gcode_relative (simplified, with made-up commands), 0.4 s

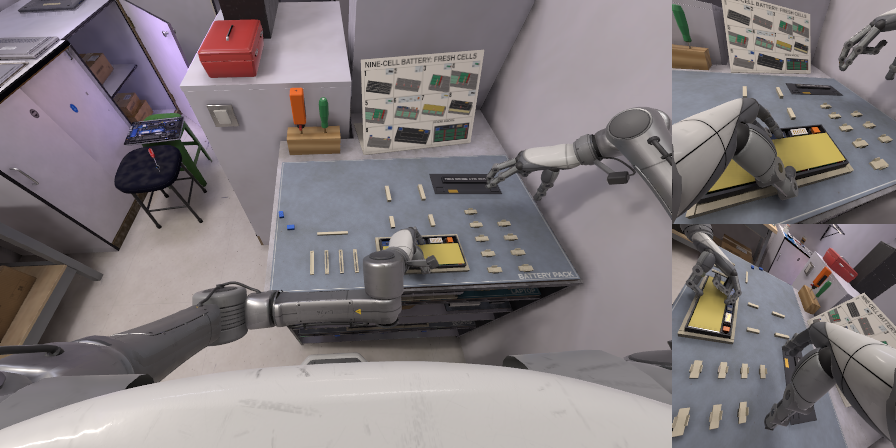R 546 -493 146, 0 0 -100, 50 87 0, 101, tips 9 -8 134, 25 110 135, 7 109 135, -11 43 71. L 422 -256 47, -1 -68 -73, -100 -1 2, 32, tips 14 -18 125, 16 -83 126, 7 -48 68, -11 -47 60. Base. Camera 125 -7 661, 55 -2 -84, -4 -100 0

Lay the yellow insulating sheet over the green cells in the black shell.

T1 G91 G1 X0.0 Y0.0 Z0.0 A0.0 B0.0 C0.0 S69.1
T1 M100 (thumb) 2.5 13.1 -0.1
T1 M100 (index) -0.1 -13.0 -0.1
T1 M100 (middle) 0.0 -13.9 -0.2
T2 G91 G1 X0.0 Y0.0 Z0.0 A0.0 B0.0 C0.0 S34.0
T2 M100 (thumb) 0.0 10.1 2.8
T2 M100 (index) -1.2 -10.0 3.2
